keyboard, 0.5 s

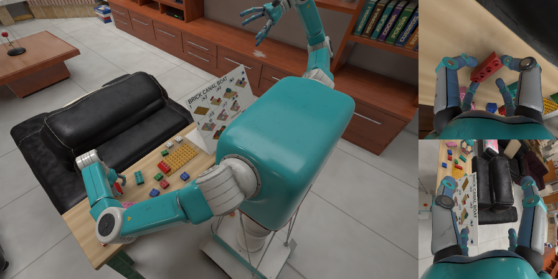R 160 354 912, -81 54 -21, -24 1 97, 126, tips 0 -73 123, 72 0 123, 0 72 123, -72 0 123. L -416 833 478, 8 99 7, -56 -1 83, 57, tips 0 36 123, 33 0 120, 0 -34 123, -29 0 123. Base. Camera 858, -1 74 67, 100 2 0

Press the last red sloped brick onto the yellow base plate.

L> d39 r48 w29 i5 q2 j15 x15
